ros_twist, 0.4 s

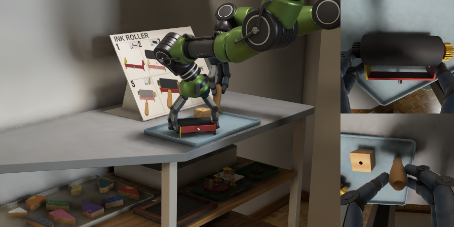R 593 -87 99, 0 0 -100, 17 -98 0, 21, tips 0 -20 146, 12 19 147, -12 18 147. L 521 120 34, 3 -4 -100, -63 -78 1, 110, tips 0 67 147, 12 -66 147, -12 -53 147. Base. Camera -484 1368 473, 64 -73 -25, -75 -66 1

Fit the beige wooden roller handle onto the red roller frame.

right_twist: {linear: {x: 0.000, y: 0.001, z: 0.025}, angular: {x: 0.00, y: 0.00, z: 0.00}}
right_gripper: {position: 0.004}
right_thumb: {thumb_x: 0.000, thumb_y: 0.034, thumb_z: -0.016}
right_index: {index_x: 0.000, index_y: -0.027, index_z: -0.011}
right_middle: {middle_x: 0.000, middle_y: -0.027, middle_z: -0.011}
left_twist: {linear: {x: 0.000, y: 0.000, z: 0.000}, angular: {x: 0.00, y: 0.00, z: 0.00}}
left_gripper: {position: 0.095}
left_thumb: {thumb_x: 0.000, thumb_y: 0.000, thumb_z: 0.000}
left_index: {index_x: 0.000, index_y: 0.000, index_z: 0.000}
left_middle: {middle_x: 0.000, middle_y: 0.000, middle_z: 0.000}
cmd_vel: {linear: {x: 0.000, y: 0.000}, angular: {z: 0.000}}
